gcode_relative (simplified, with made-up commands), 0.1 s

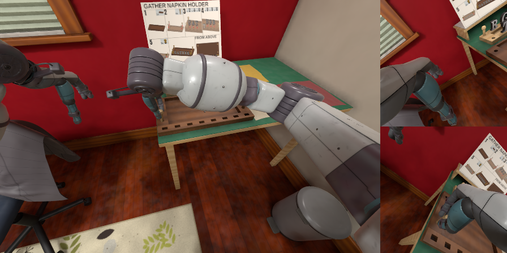R 697 15 81, 0 -9 -100, 100 1 0, 11, tips 21 38 153, 30 64 154, 5 74 155. L 730 279 135, 0 0 -100, -100 0 0, 119, tips 22 14 152, 30 -130 154, 6 -130 154. Base. Camera 256 -18 461, 65 -15 -75, -23 -97 0

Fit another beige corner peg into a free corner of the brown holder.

T1 G91 G1 X0.0 Y0.0 Z0.0 A0.0 B0.0 C0.0 S12.2
T1 M100 (middle) -0.1 1.4 0.1
